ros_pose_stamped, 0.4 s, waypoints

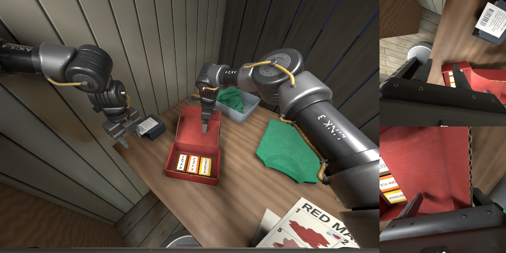R 651 -84 127, 5 -1 -100, 98 -18 5, 104. L 459 223 230, 1 0 -100, 82 -57 1, 50. Base. Head 0 48. Camera 130 0 664, 67 0 -74, 0 -100 0
right_pose: {position: {x: 0.6506, y: -0.0842, z: 0.1270}, orientation: {x: 0.767, y: 0.641, z: 0.017, w: 0.021}}
right_gripper: {position: 0.1042}
left_pose: {position: {x: 0.4591, y: 0.2226, z: 0.2304}, orientation: {x: 0.886, y: 0.463, z: 0.002, w: 0.003}}
left_gripper: {position: 0.0502}
base: {forward: 0.0000, left: 0.0000, turn_left: 0.000}
head: {pan: 0.000, tilt: 0.831}

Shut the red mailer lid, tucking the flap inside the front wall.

right_pose: {position: {x: 0.6143, y: -0.0774, z: 0.1401}, orientation: {x: 0.767, y: 0.641, z: 0.002, w: 0.002}}
right_gripper: {position: 0.1100}
left_pose: {position: {x: 0.4587, y: 0.2228, z: 0.2306}, orientation: {x: 0.886, y: 0.463, z: 0.002, w: 0.003}}
